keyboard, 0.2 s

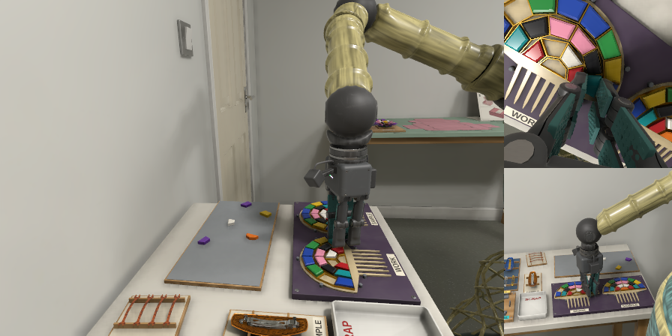R 163 295 521, 0 100 0, -13 0 99, 14. Camera 338, -1 29 96, 100 4 0

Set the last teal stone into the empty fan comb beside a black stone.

> z15
